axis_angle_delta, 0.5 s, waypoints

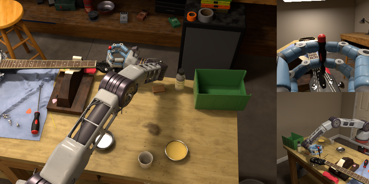R 978 10 175, 12 98 19, 99 -11 -6, 9, tips 19 -13 130, 18 12 130, -18 9 131, -18 -10 131. Base. Camera 5 -371 1194, 60 15 -79, 21 -98 -2

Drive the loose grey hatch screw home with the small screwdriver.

position: 0.3 0.1 -0.2; rotation: -0.05 0.18 -0.98 32.7; gripper: 0.0; thumb: 0.0 1.5 -1.0; index: -0.1 -2.7 -2.2; middle: -0.1 -2.3 -1.7; ring: -0.1 2.5 -2.2
base: 0.0 0.0 0.0
